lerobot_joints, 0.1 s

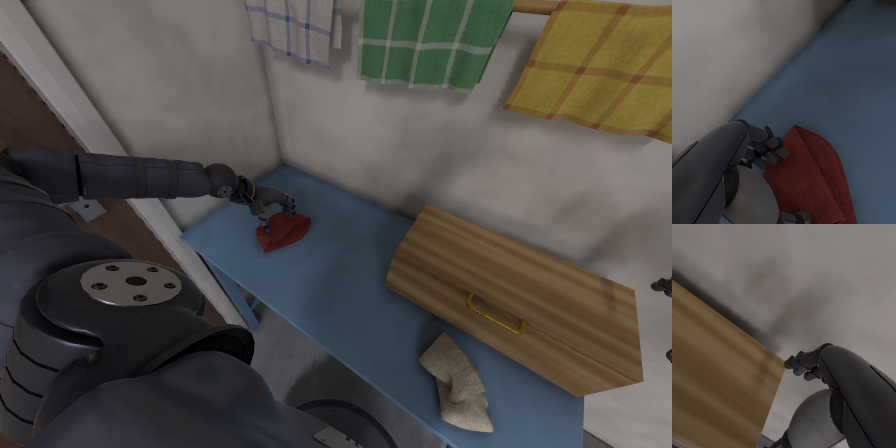R joints 69 64 -55 125 -119 87 -126, 500 -259 233, 0 0 -100, 100 0 0, 96, tips 15 -12 123, 21 106 124, 4 106 125, -13 107 122, -28 104 102. L joints 45 97 -74 112 73 -25 17, 425 460 53, 0 0 -100, -99 16 0, 62, tips 15 -8 124, 21 -85 125, 4 -85 125, -12 -86 122, -27 -88 109. Torso joints 636. Base. Head 35 48. Camera 115 45 586, 55 38 -74, 57 -82 0
{"right_j1.pos": 68.8, "right_j2.pos": 63.9, "right_j3.pos": -54.6, "right_j4.pos": 124.7, "right_j5.pos": -119.3, "right_j6.pos": 87.3, "right_j7.pos": -126.2, "right_grip.pos": 100, "right_thumb_x.pos": 14.9, "right_thumb_y.pos": -12.0, "right_thumb_z.pos": 123.1, "right_index_x.pos": 21.1, "right_index_y.pos": 105.6, "right_index_z.pos": 124.2, "right_middle_x.pos": 3.9, "right_middle_y.pos": 106.3, "right_middle_z.pos": 125.3, "right_ring_x.pos": -12.5, "right_ring_y.pos": 106.7, "right_ring_z.pos": 121.6, "right_little_x.pos": -28.2, "right_little_y.pos": 104.4, "right_little_z.pos": 102.2, "left_j1.pos": 45.4, "left_j2.pos": 97.3, "left_j3.pos": -74.0, "left_j4.pos": 112.3, "left_j5.pos": 72.5, "left_j6.pos": -25.3, "left_j7.pos": 16.7, "left_grip.pos": 65, "left_thumb_x.pos": 15.0, "left_thumb_y.pos": -7.9, "left_thumb_z.pos": 124.1, "left_index_x.pos": 21.3, "left_index_y.pos": -85.5, "left_index_z.pos": 125.4, "left_middle_x.pos": 3.9, "left_middle_y.pos": -85.2, "left_middle_z.pos": 125.5, "left_ring_x.pos": -12.1, "left_ring_y.pos": -85.9, "left_ring_z.pos": 121.8, "left_little_x.pos": -27.5, "left_little_y.pos": -87.7, "left_little_z.pos": 109.1, "t1.pos": 636.0, "forward.pos": 0.0, "left.pos": 0.0, "turn_left.pos": 0.0, "pan.pos": 35.0, "tilt.pos": 48.0}

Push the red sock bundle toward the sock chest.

{"right_j1.pos": 68.8, "right_j2.pos": 63.8, "right_j3.pos": -54.6, "right_j4.pos": 124.7, "right_j5.pos": -119.3, "right_j6.pos": 87.3, "right_j7.pos": -126.2, "right_grip.pos": 100, "right_thumb_x.pos": 14.9, "right_thumb_y.pos": -12.0, "right_thumb_z.pos": 123.1, "right_index_x.pos": 21.1, "right_index_y.pos": 105.6, "right_index_z.pos": 124.3, "right_middle_x.pos": 3.9, "right_middle_y.pos": 106.3, "right_middle_z.pos": 125.3, "right_ring_x.pos": -12.6, "right_ring_y.pos": 106.7, "right_ring_z.pos": 121.6, "right_little_x.pos": -28.2, "right_little_y.pos": 104.3, "right_little_z.pos": 102.2, "left_j1.pos": 44.9, "left_j2.pos": 96.5, "left_j3.pos": -74.7, "left_j4.pos": 111.7, "left_j5.pos": 70.8, "left_j6.pos": -24.4, "left_j7.pos": 18.0, "left_grip.pos": 65, "left_thumb_x.pos": 15.1, "left_thumb_y.pos": -8.0, "left_thumb_z.pos": 124.2, "left_index_x.pos": 21.3, "left_index_y.pos": -85.7, "left_index_z.pos": 125.4, "left_middle_x.pos": 4.0, "left_middle_y.pos": -84.9, "left_middle_z.pos": 125.4, "left_ring_x.pos": -12.1, "left_ring_y.pos": -86.1, "left_ring_z.pos": 121.8, "left_little_x.pos": -27.4, "left_little_y.pos": -87.7, "left_little_z.pos": 109.1, "t1.pos": 636.0, "forward.pos": 0.1, "left.pos": 0.0, "turn_left.pos": 0.0, "pan.pos": 35.0, "tilt.pos": 48.0}
